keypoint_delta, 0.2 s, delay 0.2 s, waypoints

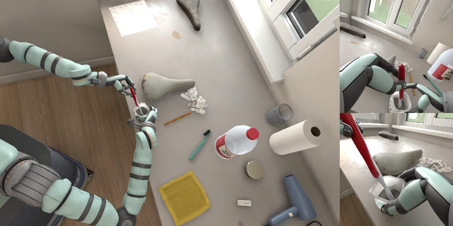R 24 931 336, -43 77 47, 74 0 68, 53, tips 12 7 104, 18 73 105, 3 73 105. L -26 821 376, 70 39 -60, -64 -3 -77, 0, tips 14 -30 104, 15 -48 105, 5 -38 53. Camera 975, 14 93 34, 99 -15 0

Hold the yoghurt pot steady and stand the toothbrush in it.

R517500521495500462446499466t500505500i500497500m500500501 L504497501470512481483503479t503487495i501514495m500501501
